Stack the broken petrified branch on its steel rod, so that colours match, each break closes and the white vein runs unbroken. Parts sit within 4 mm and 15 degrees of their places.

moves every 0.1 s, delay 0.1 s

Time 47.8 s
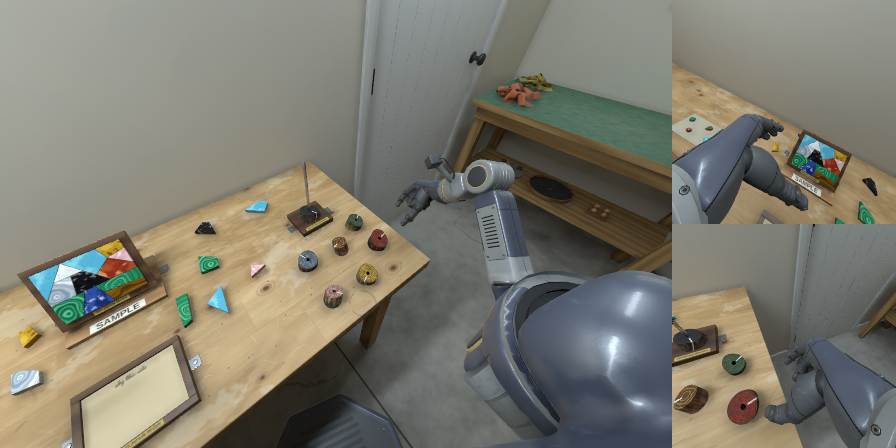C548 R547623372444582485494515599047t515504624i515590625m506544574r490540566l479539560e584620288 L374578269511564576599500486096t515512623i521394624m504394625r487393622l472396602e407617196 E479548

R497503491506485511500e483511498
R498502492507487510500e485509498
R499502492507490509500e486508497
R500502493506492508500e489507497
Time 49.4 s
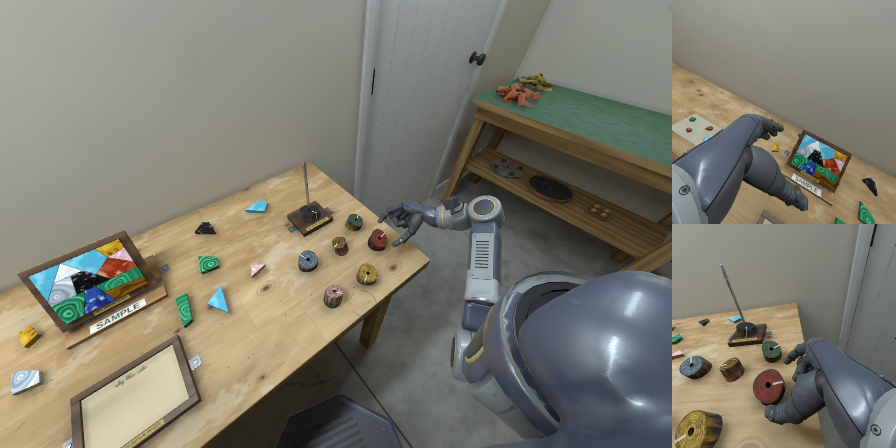C548 R537634363431569479464492593047t515504624i515590625m506544574r490540566l479539560e568630281 L374578269511564576599500486096t515512623i521394624m504394625r487393622l472396602e407617196 E479548

R490512496t500503500i500496500
R491510497t500505500i500495500m500500499
R494508497t500503500i500497500m500499500
R497505498t500507500i500493500m500500499
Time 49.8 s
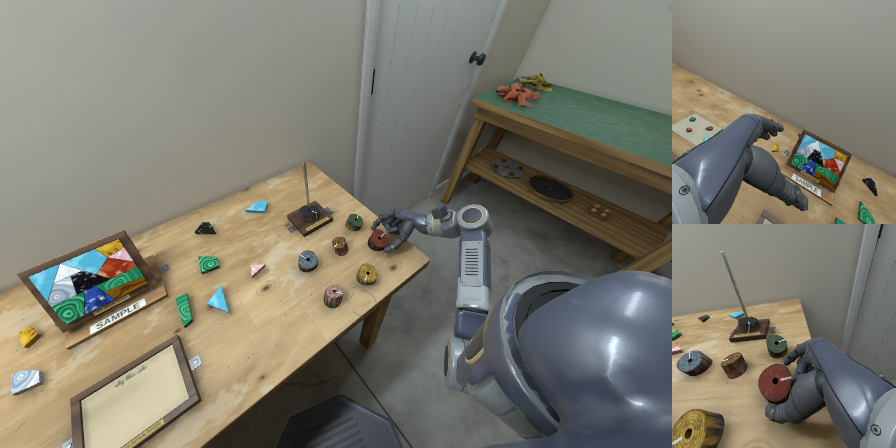C548 R533639362431569479464492593042t515508624i515586625m506544574r490540566l479539560e565632278 L374578269511564576599500486096t515512623i521394624m504394625r487393622l472396602e407617196 E479548

Rt500499500i500501500m500500501
Ri500502500
Rt500499500i500496500
Rt500499500i500495500
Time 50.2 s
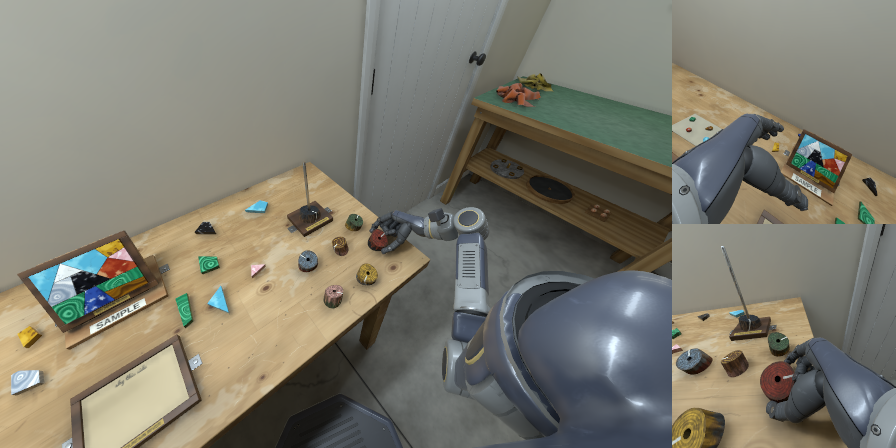C548 R533640362431569479464492593041t515508624i515585625m506543574r490540566l479539560e565632278 L374578269511564576599500486096t515512623i521394624m504394625r487393622l472396602e407617196 E479548

Ri500495500
Ri500495500
Ri500499500
Rt500505500i500495500m500500499
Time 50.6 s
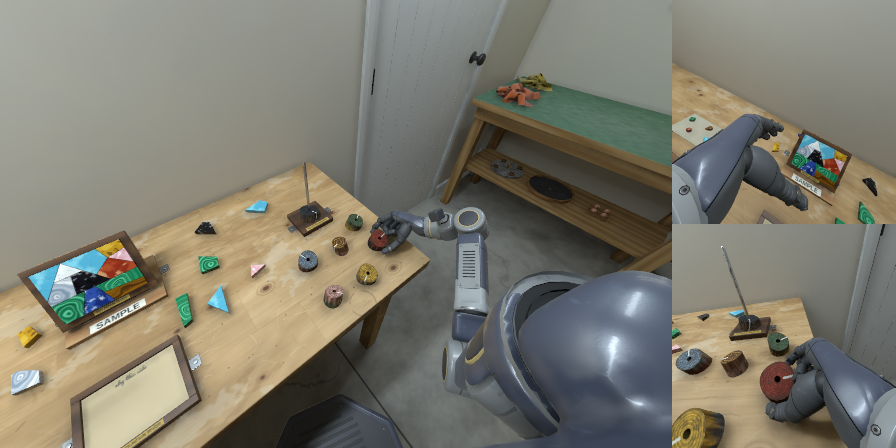C548 R533640362431569479464492593039t515508624i515579625m506543575r490540566l479539560e565632278 L374578269511564576599500486096t515512623i521394624m504394625r487393622l472396602e407617196 E479548

Rt500513500i501489499m500500497r500500498l501501498
Rt501521498i502481497r500500497
Rt501521497i502481496m500500497r500500497l501500497
Rt501522497i502479496m500500497r500500497l500500497
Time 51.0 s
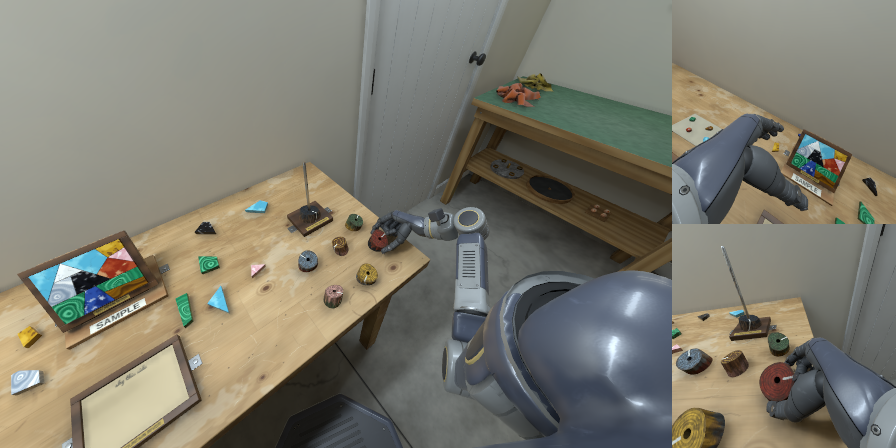C548 R533640362431569479464492593034t515511625i515576625m506544572r490540563l479539557e565632278 L374578269511564576599500486096t515512623i521394624m504394625r487393622l472396602e407617196 E479548

Rm500500497r500500497
Rm500500497r500500497l500500498
Rt502522497m500500497r500500497l501501498
R500498499
R500490500m500500497r500501498l500501498
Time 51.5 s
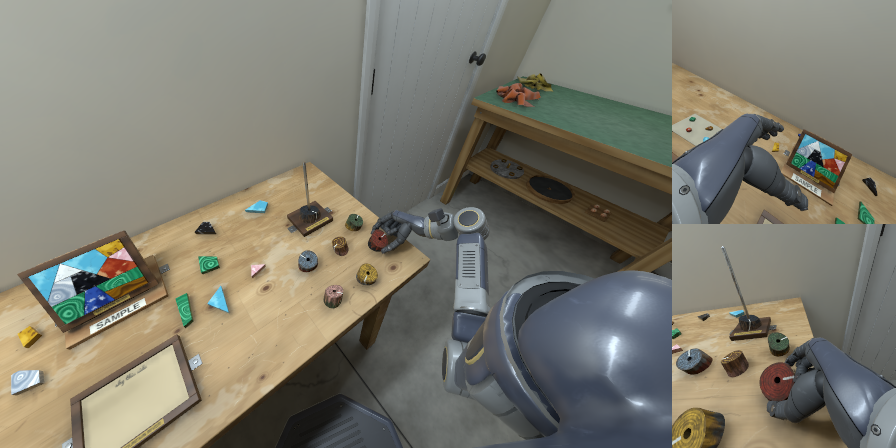C548 R533640362431569479464492593034t515511625i515576626m506544567r490540559l479540554e565632278 L374578269511564576599500486096t515512623i521394624m504394625r487393622l472396602e407617196 E479548

R500481500
R499472500501502500500
R497466501500505500500i503479495m500501498r499501498l500501499
R493462503499510500500
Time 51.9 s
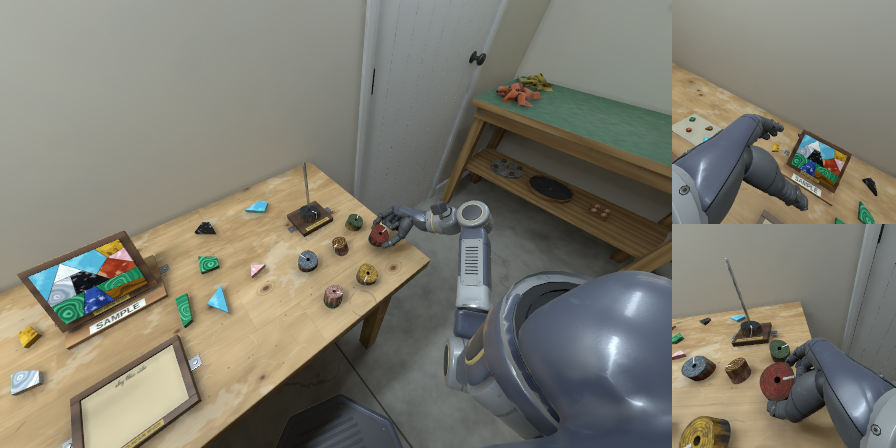C548 R532631362431570481466492594034t515511625i514576626m506544565r490541557l479541552e566631280 L374578269511564576599500486096t515512623i521394624m504394625r487393622l472396602e407617196 E479548

R489461504498514499500
R487463505497516499500
R486465505497518499500
R486467505497518499500e504495511
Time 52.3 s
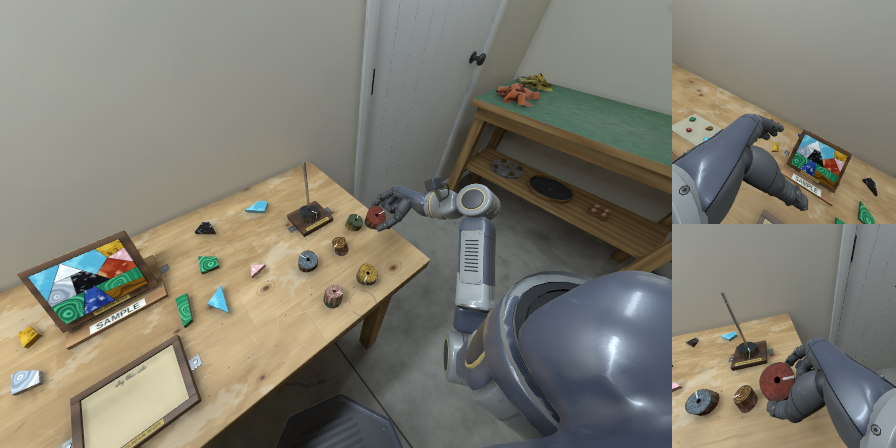C548 R527615365429570493486496599034t515511625i515576625m506545563r490542556l478542551e566630283 L374578269511564576599500486096t515512623i521394624m504394625r487393622l472396602e407617196 E479548

R486468506497518500500e506493516
R485469507497518500500
R484471507497518500500
R484473507497518500500
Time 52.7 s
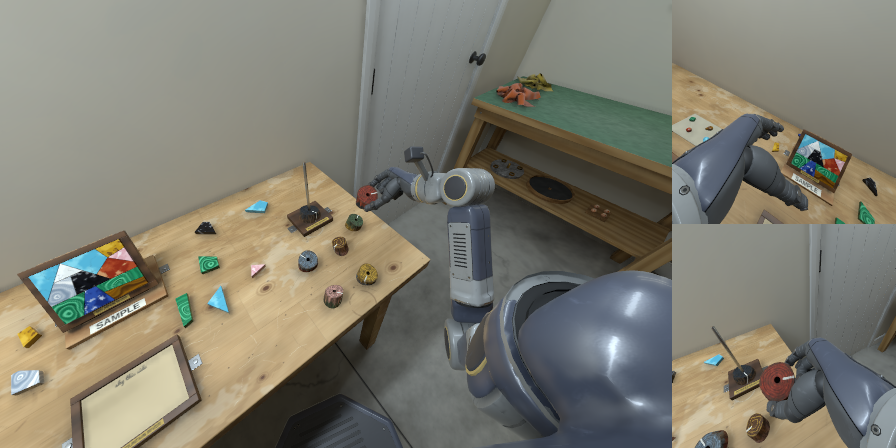C548 R520601369431571509514500599034t515511625i515576625m506545563r490542556l478542551e568626292 L374578269511564576599500486096t515512623i521394624m504394625r487393622l472396602e407617196 E479548

R483475507497518500500
R482477507497518500500
R481478508497518501500
R480481509497518501500
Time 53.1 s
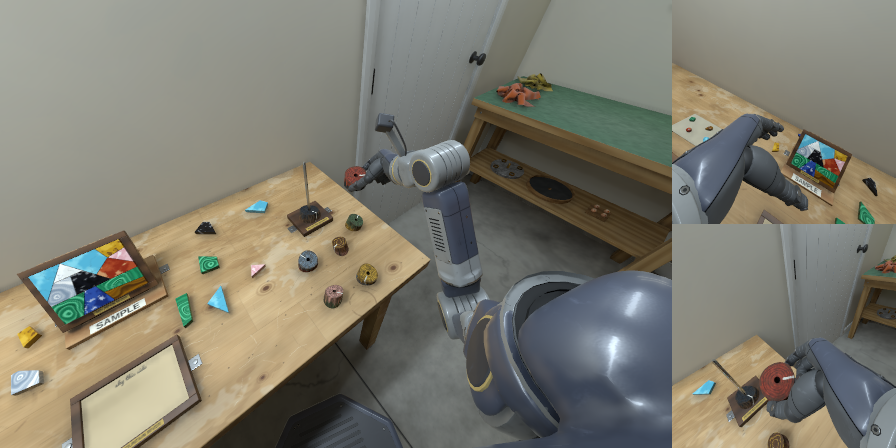C548 R513591373435572524540504592034t515511625i515576625m506545563r490542556l478542551e564618307 L374578269511564576599500486096t515512623i521394624m504394625r487393622l472396602e407617196 E479548

R479484509497518501500
R479485509497518501500
R480486509498517501500e478476526
R483488508498514501500
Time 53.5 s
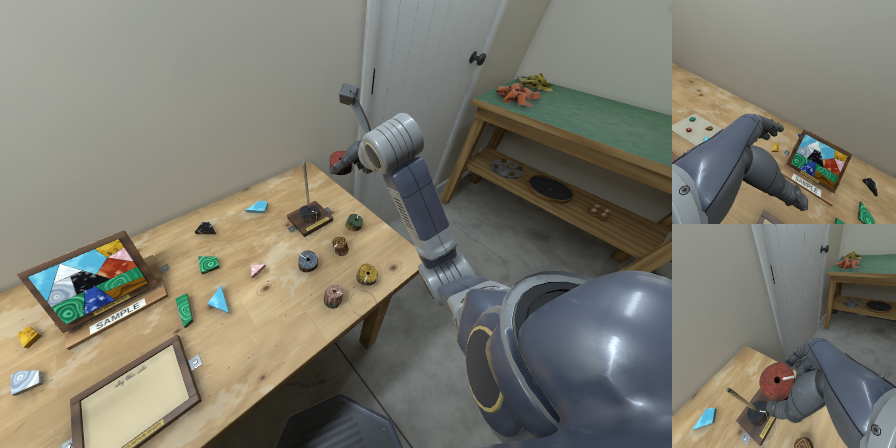C548 R504584378443573538563509577034t515511625i515576625m506545563r490542556l478542551e555608319 L374578269511564576599500486096t515512623i521394624m504394625r487393622l472396602e407617196 E479548

R486490506498512502500
R490492504499509502500
R494495502500505501500
R499497501500502500500
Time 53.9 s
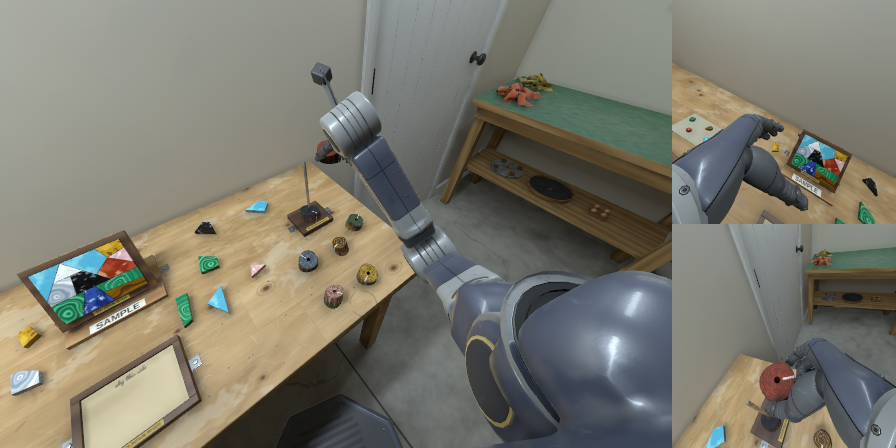C548 R498581381448573545574512566034t515511625i515576625m506545563r490542556l478542551e548603324 L374578268511564576599500486096t515512623i521394624m504394625r487393622l472396602e407617196 E479548

hold
R501499499
R501499499500500500500
R499500499
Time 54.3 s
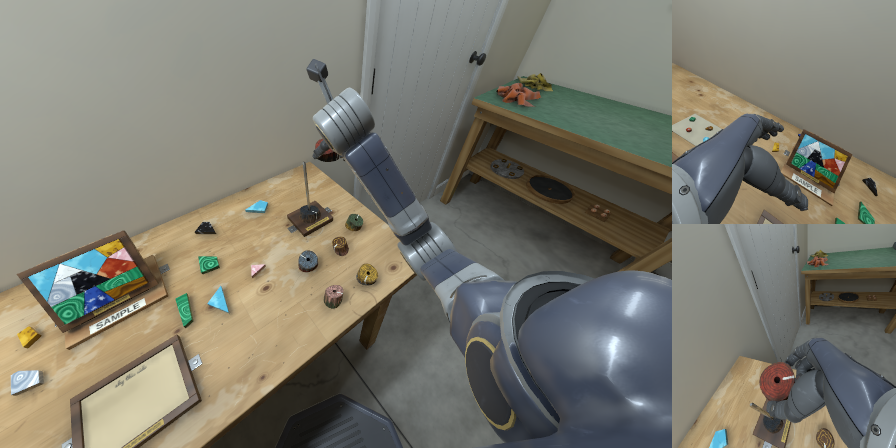C548 R498580381449573545575512565034t515511625i515576625m506545563r490542556l478542551e548602324 L374578268511564576599500486096t515512623i521394624m504394625r487393622l472396602e407617196 E479548

R492500501
R484500503
R477500505
R474501506499499500500
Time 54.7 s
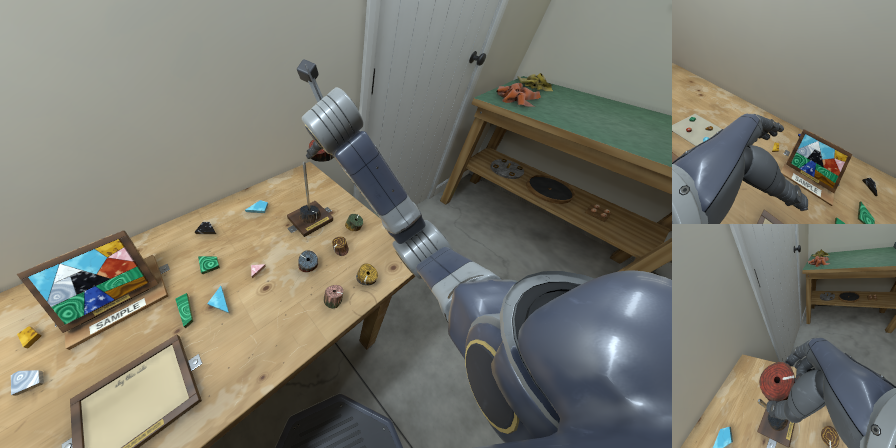C548 R491581382449573545575512565034t515511625i515576625m506545563r490542556l478542551e544601325 L374578268511564576599500486096t515512623i521394624m504394625r487393622l472396602e407617196 E479548

R477502505
R484503503
R492506501e498501499
R498508500e503504498
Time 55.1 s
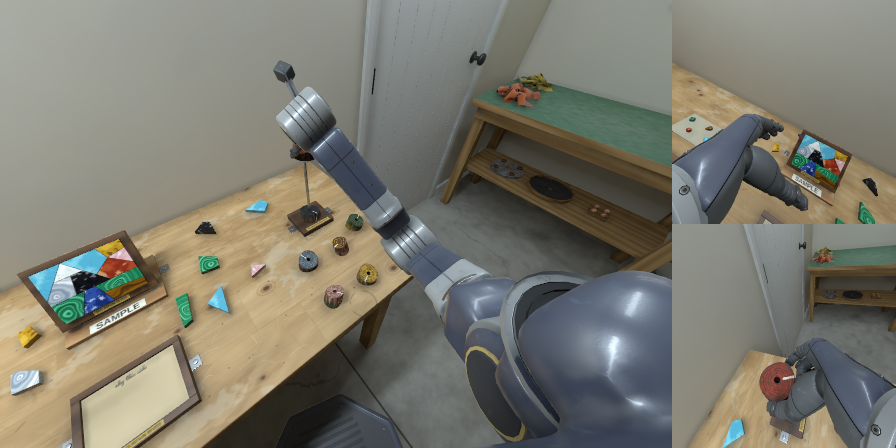C548 R483583384449574544574512566034t515511625i515576625m506545563r490542556l478542551e539599325 L374578268511564576599500486096t515512623i521394624m504394625r487393622l472396602e408617196 E479548

R501509499e504506497
R502508499
R502508499
R501508499
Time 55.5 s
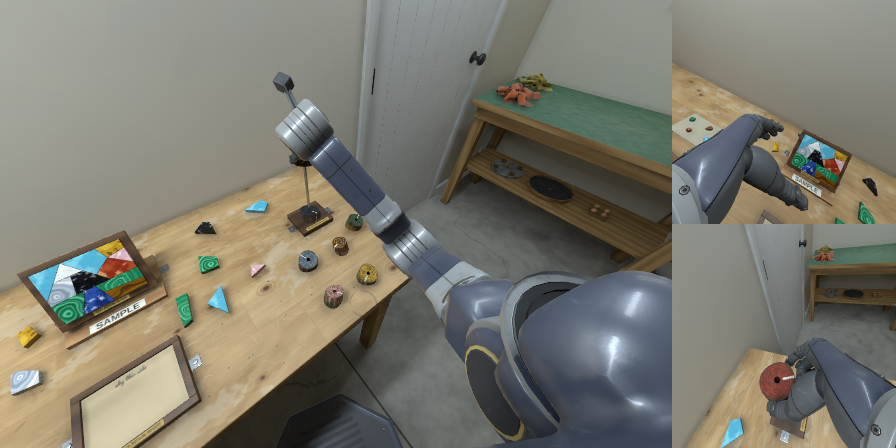C548 R483587384449574544574512566034t515511625i515576625m506545563r490542556l478542551e541602324 L374578268511564576599500486096t515512623i521394624m504394625r487393622l472396602e407617196 E479548

R501511499
R501514499
R501520499
R502526499
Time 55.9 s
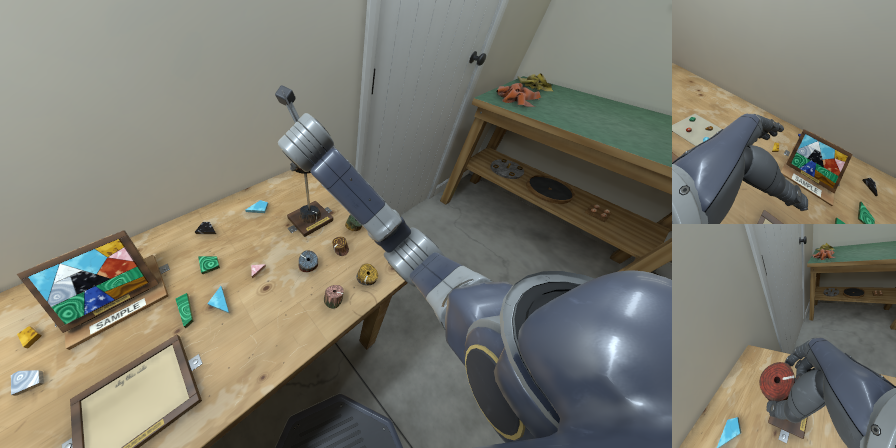C548 R483594384449574544574512566034t515511625i515576625m506545563r490542556l478542551e542606321 L374578268511564576599500486096t515512623i521394624m504394625r487393622l472396602e407617196 E479548

R502530499
R501530499e509516486
R501530499e509514487
R501530499e507514486
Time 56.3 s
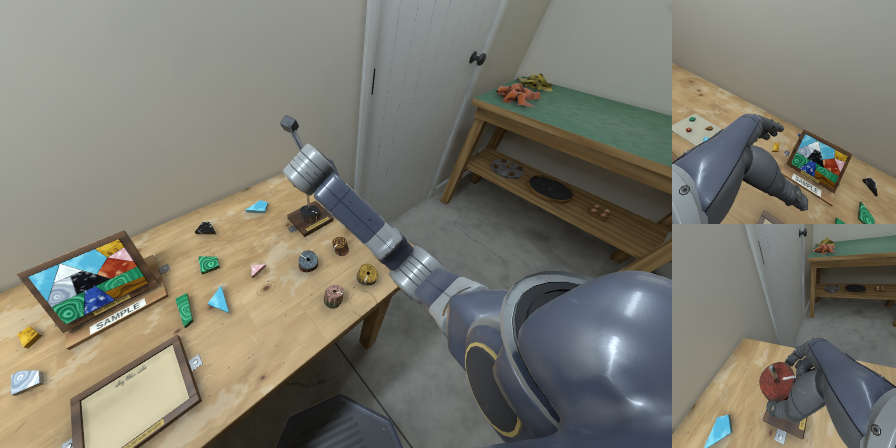C548 R483608384449573544574512566034t515511625i515576625m506545563r490542556l478542551e545613315 L374578268511564576599500486096t515512623i521394624m504394625r487393622l472396602e408617196 E479548

R501531499e506514485
R501530499e505513485
R502528498e505512486
R502524498e504510488
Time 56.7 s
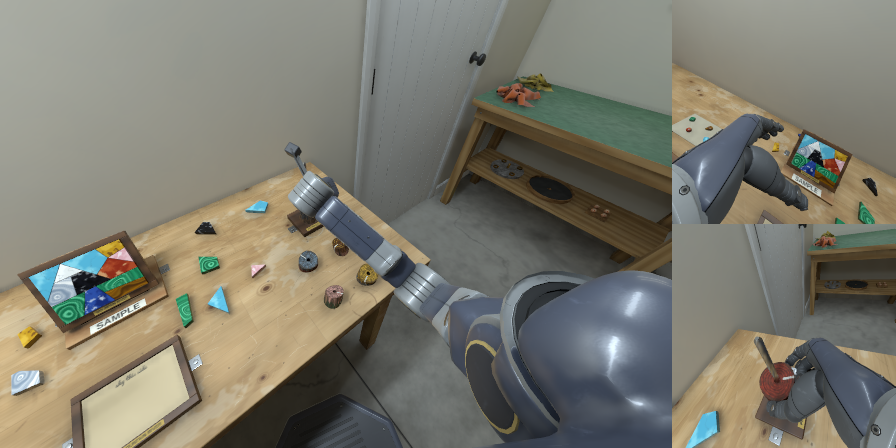C548 R483621384449573544574512566034t516511625i515576625m506545563r490542556l478542551e548619308 L374578268511564576599500486096t515512623i521394624m504394625r487393622l472396602e408617196 E479548

R501519499e503507491
R501513499e502504494
R501509499
R501507499
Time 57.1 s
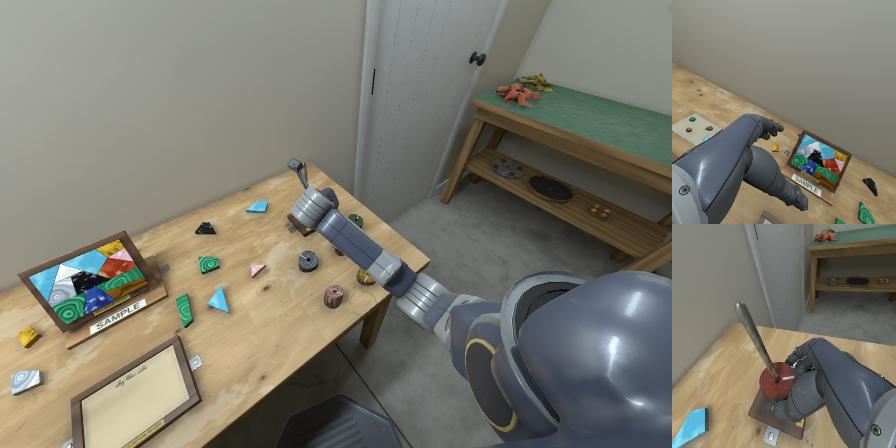C548 R483628384449574544574512566034t516511625i515576625m506545563r490542556l478542551e548622305 L374578268511564576599500486096t515512623i521394624m504394625r487393622l472396602e408617196 E479548

R501504499
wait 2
Rt500511499i501490498r500501500
Rt499500500i499500500r500500499
Rt500498500i500501500r500499500
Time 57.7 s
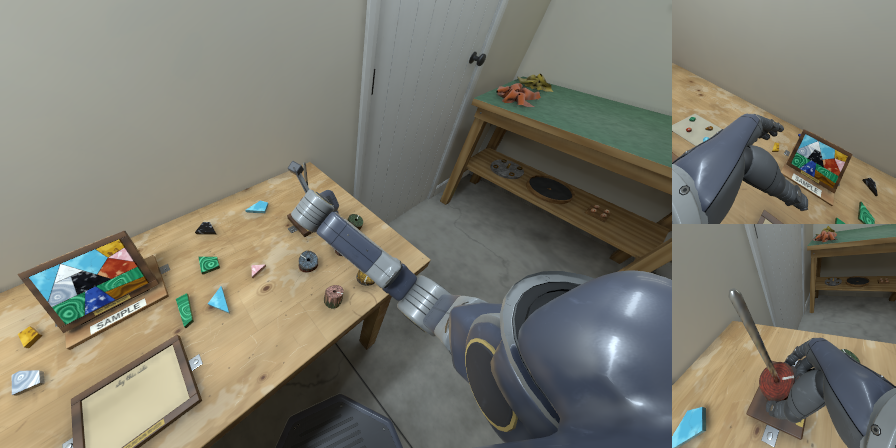C548 R483629384449574544574512566036t516510625i515577625m506545563r490542556l478542551e549622305 L374578269511564576599500486096t515512623i521394624m504394625r487393622l472396602e408617196 E479548

Rt500497500i500502500r500499500
Rt500497500i500503500
Rt500496500i500507500m500499503r500500502l500499501
Rt499500500m500500506r500499503l500498504
Rt500502500m500500506r500499507l500499503
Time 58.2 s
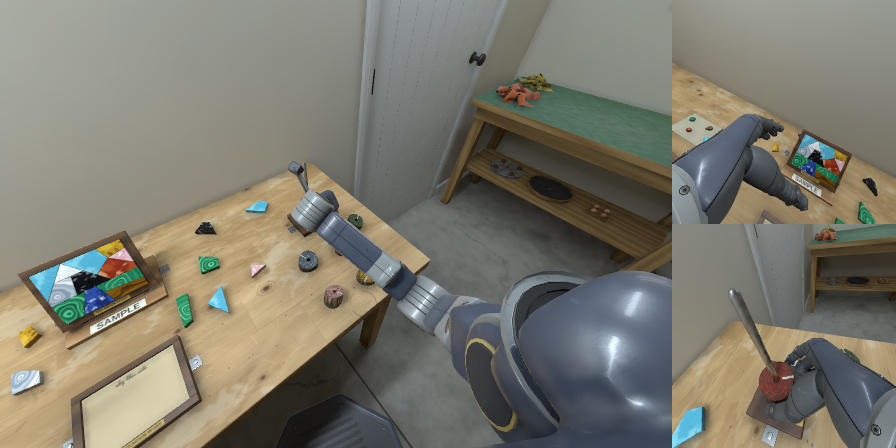C548 R483629384449574544574512566043t516506625i515583625m506544565r490541557l478541552e549622305 L374578269511564576599500486096t515512623i521394624m504394625r487393622l472396602e408617196 E479548

Rt500503500i500501500m500500506l501498503
Rm500499505l501499504
Rr500500502
Rm500500502r500500502l500501503
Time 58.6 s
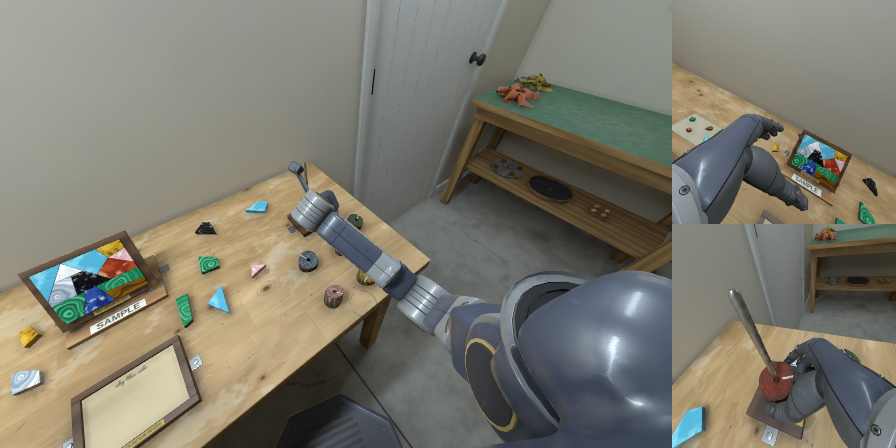C548 R483629384449574544574512566041t516509625i515585625m506543573r490540564l479539557e549622305 L374578269511564576599500486096t515512623i521394624m504394625r487393622l472396602e408617196 E479548

Rr500500502l500500502
R506498495t500495500i500504500
R514494488
R519492479501502500500t500497500i500502500
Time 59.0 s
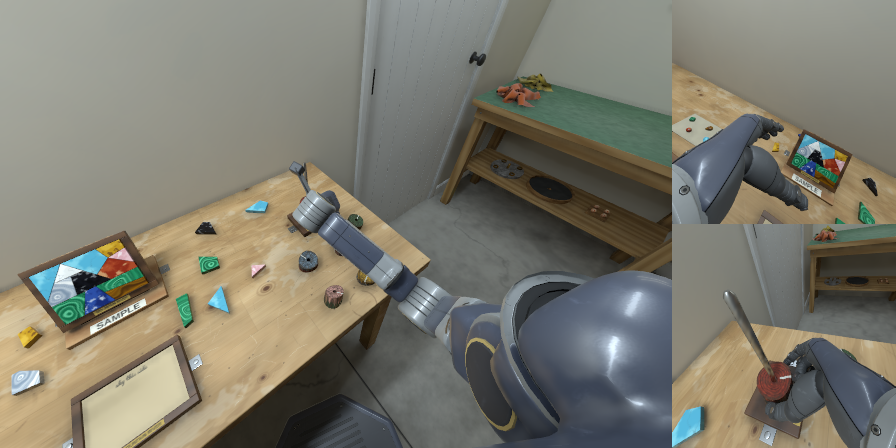C548 R486628382449574544574512566046t516505625i515588625m506544574r490540566l478539560e550623303 L374578269511564576599500486096t515512623i521394624m504394625r487393622l472396602e408617196 E479548

R518491471501506500500
R512493465501511500500e498508488
R502496464501516500500e490504496
R494498465501518500500e482500501
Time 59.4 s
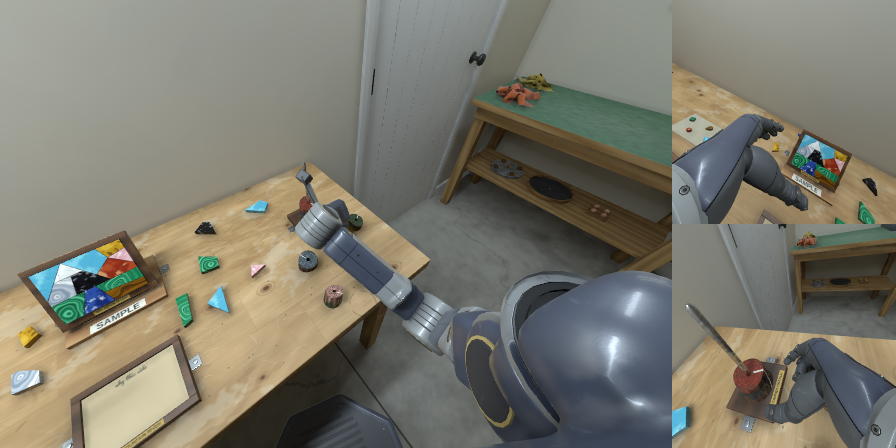C548 R491625369456573553584511554046t516505625i515588625m506544574r490540566l478539560e549627297 L374578269511564576599500486096t515512623i521394624m504394625r487393622l472396602e407617196 E479548

R491499465502519499500e478497504
R492499469502518499500e476498502
R493498476501514500500e473503491
R494499481501511500500e468509474
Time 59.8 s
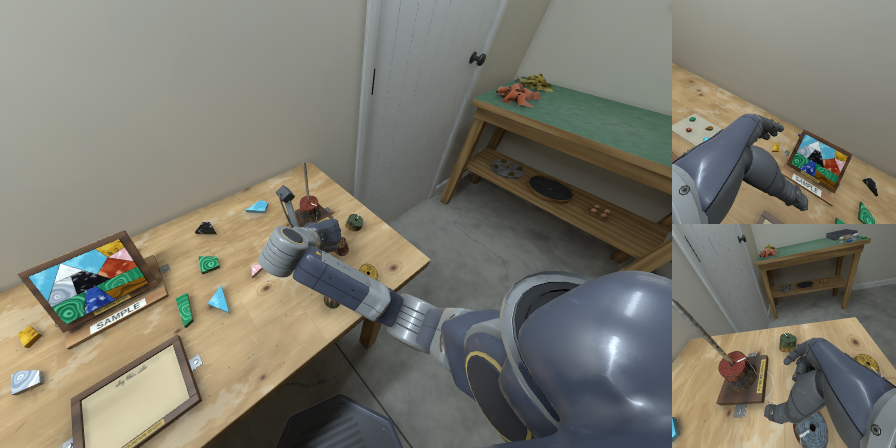C548 R488625356471572564594510532046t516505625i515588625m506544574r490540566l478539560e539627296 L374578269511564576599500486096t515512623i521394624m504394625r487393622l472396602e408617196 E479548

R495500482501510499500e466510463
R496500482501510499500e466507461
R496500481501511499500e468503463
R496501481501511499500e469500464
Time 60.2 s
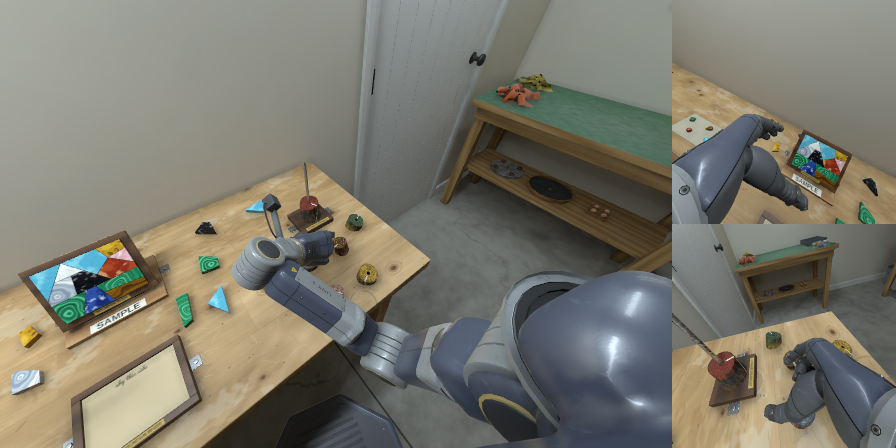C548 R486625349482571568598508517046t516505625i515588625m506544574r490540566l478539560e525630280 L374578269511564576599500486096t515512623i521394624m504394625r487393622l472396602e408617196 E479548

R495500480501511500500e469496464
R494499477501513500500e467491461
R494499473501516499500e465486459
R493500472501516499500e465481459
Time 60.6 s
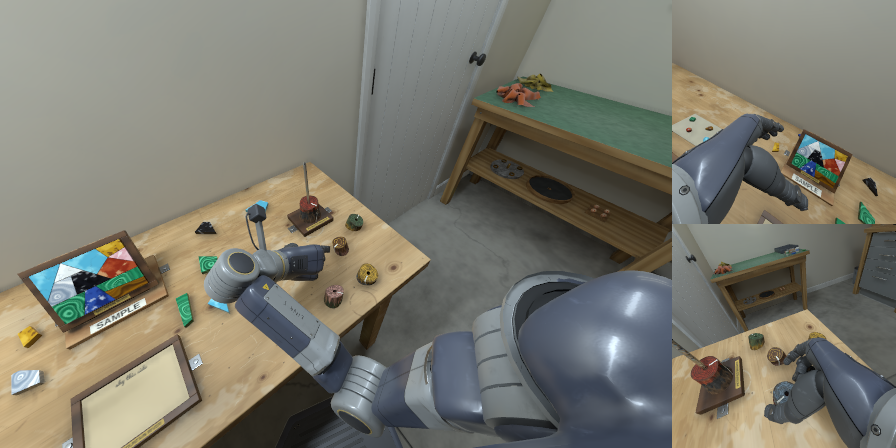C548 R484625339497570571600507497046t516505625i515588625m506544574r490540566l478539560e511626263 L374578269511564576599500486096t515512623i521394624m504394625r487393622l472396602e407617196 E479548

R493501473500515499500e468478462
R495501478500512499500e475480472
R497500484500509499500e483484482
R500500492500505499500e491491491
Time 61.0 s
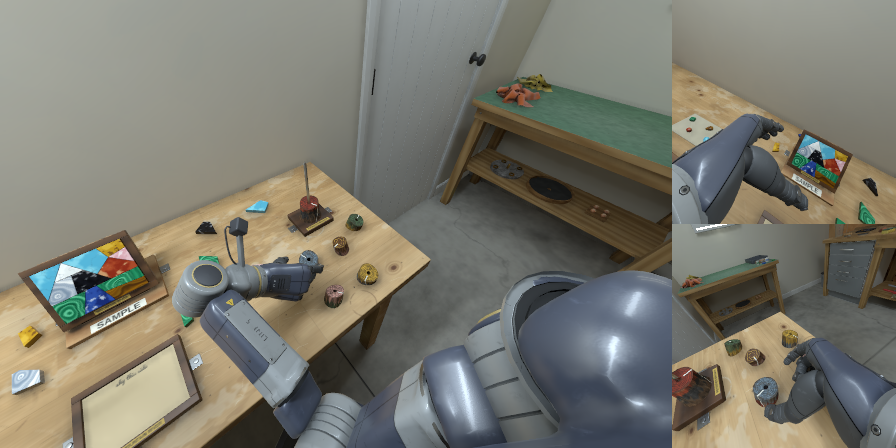C548 R482625330511569571598506479046t516505625i515588625m506544574r490540566l478539560e501618251 L375578269511564576599500486096t515512623i521394624m504394625r487393622l472396602e408617196 E479548

Re496496497
hold
hold
R502505504e498498498
R503511509e496496497
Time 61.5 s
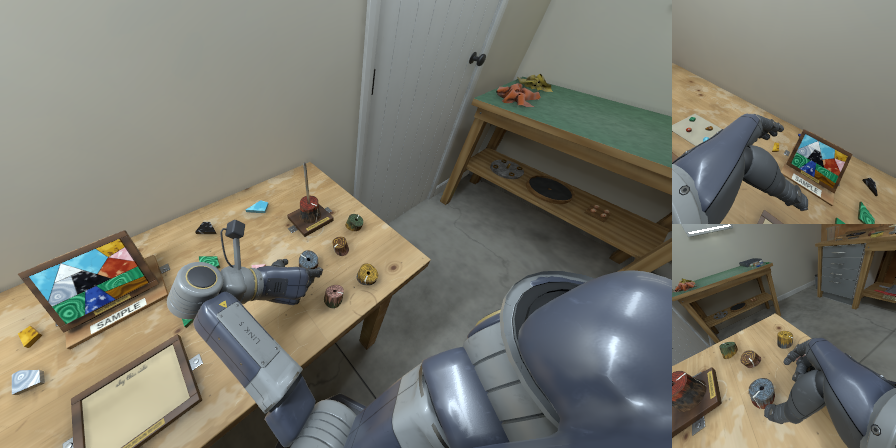C548 R482625329512569571597505478046t516505625i515588625m506544574r490540566l478539560e500617249 L375578269511564576599500486096t515512623i521394624m504394625r487393622l472396602e408617196 E479548

R503516513500500501500e495495497
R503518515e495496499
R503517514e497498502
R503514512
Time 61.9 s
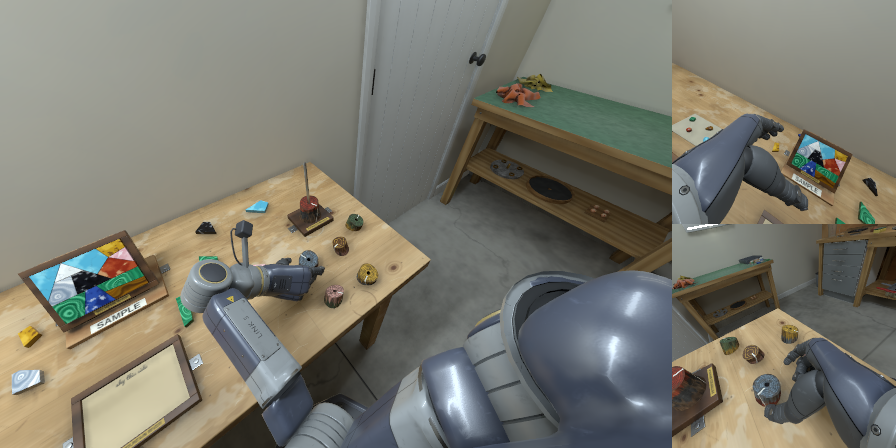C548 R483632335512570571597506478046t516505625i515588625m506544574r490540566l478539560e498616249 L374578269511564576599500486096t515512623i521394624m504394625r487393622l472396602e407617196 E479548

R503513510
R503512510t500503500i500497500
R503510508t500504500
R503507506t500501500
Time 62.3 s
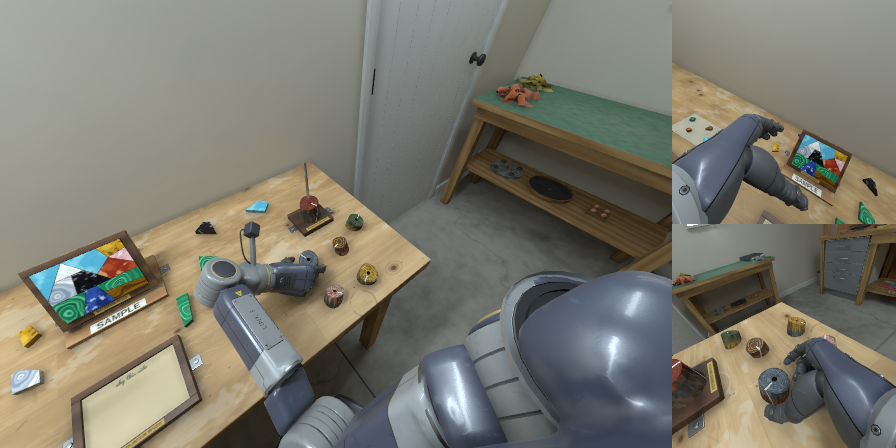C548 R484638340512570571597506478044t516506625i515587625m506544574r490540566l478539560e498616252 L375578269511564576599500486096t515512623i521394624m504394625r487393622l472396602e408617196 E479548

R502504503t500508500i501491500m500500499r500500499l500500499
Rt500501500i500497500m500500501r500501500l501500500
Rt500509499i500491499m500500499r500500499l501501499
Rt499502500i499496500m500500501r500500501l500500501
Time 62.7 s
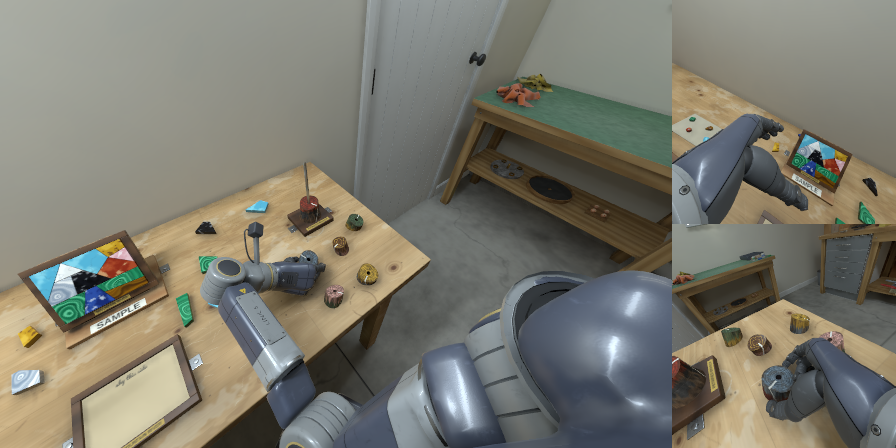C548 R484640341512570571597506478036t516511625i516581625m506544574r490540565l479539559e498617252 L374578269511564576599500486096t515512623i521394624m504394625r487393622l472396602e408617196 E479548

Rt500503500i500495500
Rt500499500i500500501
Rt501508499i501493499m500500499r500500499l500500499
Rt501516498i502485497m500500497r500500497l501500497
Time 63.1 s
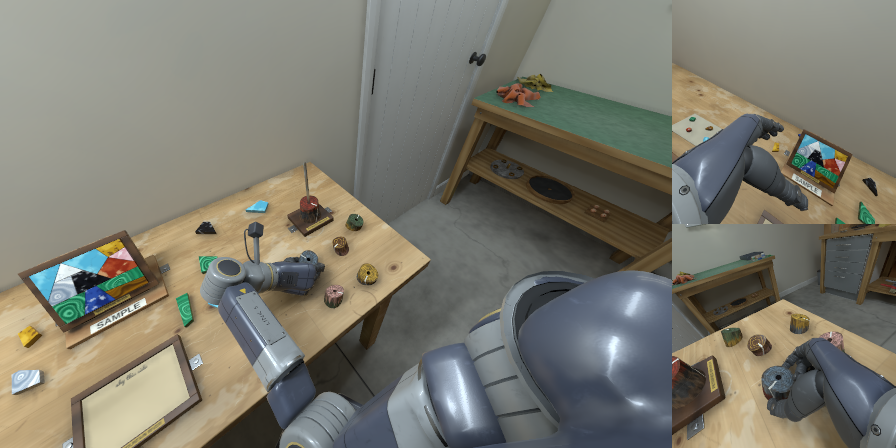C548 R484640341512570571597506478032t515513624i515577626m506544574r490540566l478539560e498617252 L374578269511564576599500486096t515512623i521394624m504394625r487393622l472396602e408617196 E479548

Rt501520497i502481496
Rm500500497r500500497l501501497
Rt501521496i502480495m500500497r500500497
Rm500500497r500500497l501500498
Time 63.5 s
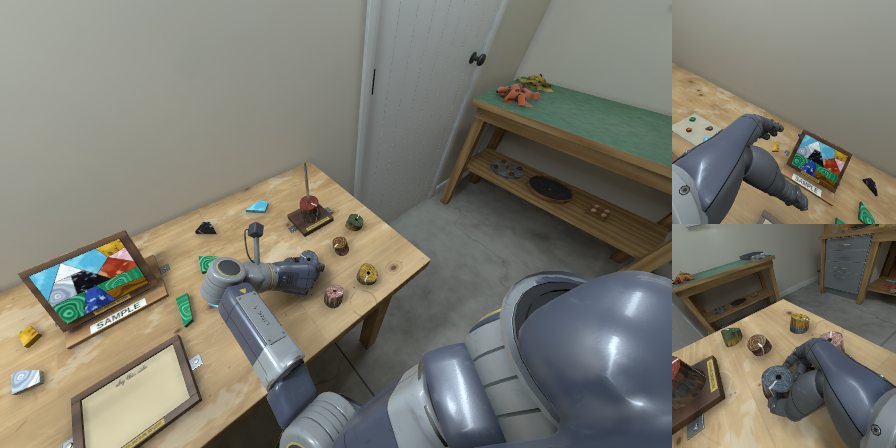C548 R484640341512570571597506478029t515516624i515575625m506544570r490540562l479540556e498617252 L374578269511564576599500486096t515512623i521394624m504394625r487393622l472396602e408617196 E479548

Rm500500497r500500497l500500498
Rm500500497l500500498
R501498500m500500497r500501497l500500498
R501490500
R501480501501499499500m500500497l500501498
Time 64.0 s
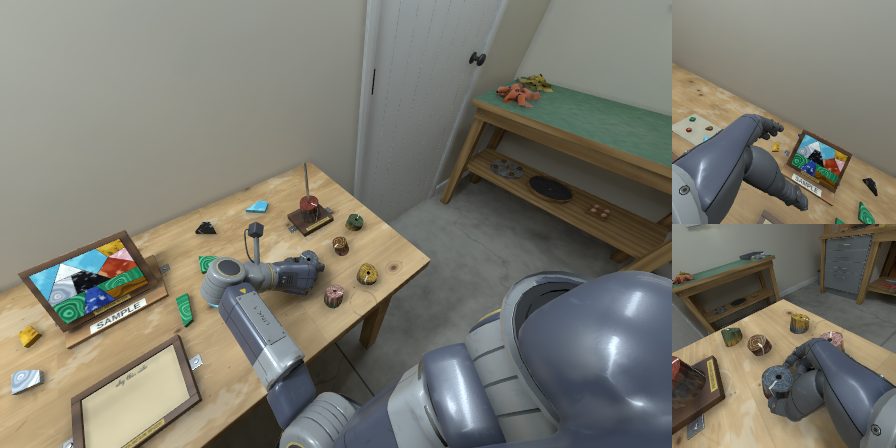C548 R484639341512570571597506478028t515516624i515575625m506544566r490541558l479540553e498616252 L374578269511564576599500486096t515512623i521394624m504394625r487393622l472396602e408617196 E479548

R502471502500496499500
R502466504500492500500m500501498r499501499
R502467506500487500500e500499494
R503470508499484499500t503520496r500501499l500501499
